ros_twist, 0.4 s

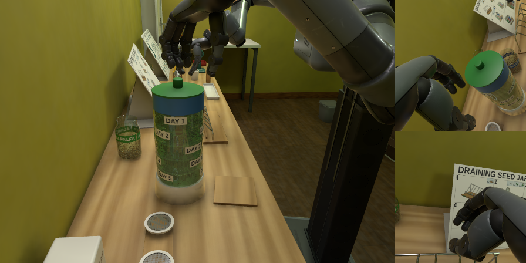R 517 -45 1028, 17 38 -91, 97 -23 9, 23, tips 16 27 123, 25 66 125, 6 66 125, -14 67 121. L 430 468 1164, 6 0 -100, -79 61 -5, 50, tips 17 -13 123, 27 -80 125, 6 -80 125, -16 -80 121. Base. Camera 385 983 1273, 8 -90 -43, -100 -9 1

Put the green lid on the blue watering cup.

right_twist: {linear: {x: 0.000, y: 0.000, z: 0.000}, angular: {x: 0.00, y: 0.00, z: 0.00}}
right_gripper: {position: 0.023}
right_thumb: {thumb_x: 0.000, thumb_y: 0.000, thumb_z: 0.000}
right_index: {index_x: 0.000, index_y: 0.000, index_z: 0.000}
right_middle: {middle_x: 0.000, middle_y: 0.000, middle_z: 0.000}
right_ring: {ring_x: 0.000, ring_y: 0.000, ring_z: 0.000}
left_twist: {linear: {x: -0.010, y: 0.024, z: 0.007}, angular: {x: 0.00, y: 0.00, z: 0.00}}
left_gripper: {position: 0.050}
left_thumb: {thumb_x: 0.000, thumb_y: 0.000, thumb_z: 0.000}
left_index: {index_x: 0.000, index_y: 0.000, index_z: 0.000}
left_middle: {middle_x: 0.000, middle_y: 0.000, middle_z: 0.000}
left_ring: {ring_x: 0.000, ring_y: 0.000, ring_z: 0.000}
cmd_vel: {linear: {x: 0.000, y: 0.000}, angular: {z: 0.000}}
